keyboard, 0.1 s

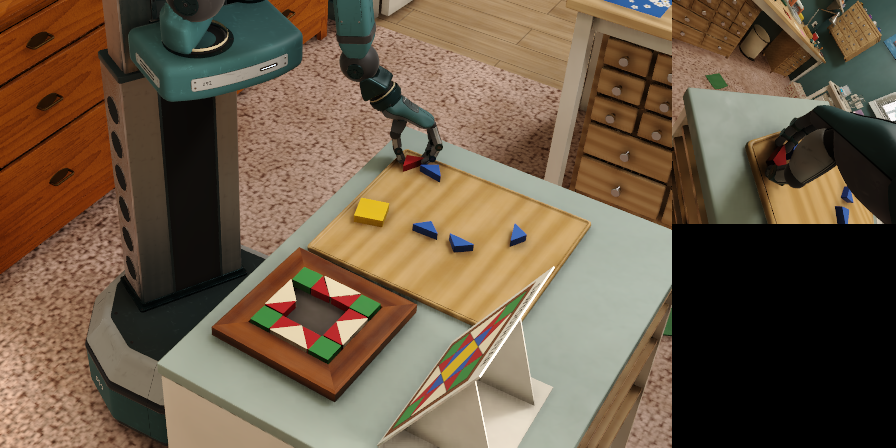R 203 1326 1774, 2 99 -17, 100 -3 -3, 31, tips 15 24 124, 23 70 125, 6 70 125. Base. Camera 1352, 2 65 76, 100 -4 0

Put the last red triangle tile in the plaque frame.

> r1 s1 i2 e3 x1
